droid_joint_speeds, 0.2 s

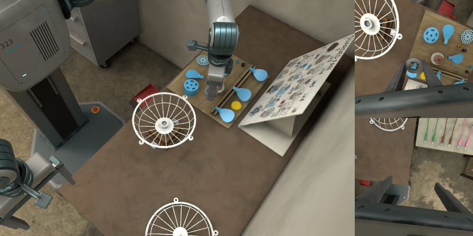R joints 103 52 -82 118 -74 102 -112, 507 -268 237, 0 0 -100, 0 -100 0, 128. L joints 86 52 -76 105 90 -101 81, 591 321 138, 0 1 -100, -48 88 1, 46. Torso joints 653. Base. Camera 841 -210 952, -29 40 -87, 78 63 3

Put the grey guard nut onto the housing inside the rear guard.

[0.00, 0.00, 0.00, 0.00, 0.00, 0.00, 0.00, 0.00, 0.09, -0.26, 0.03, 0.32, 0.12, -0.05, 1.76, 0.71, 0.001, 0.000, 0.000, 0.00]
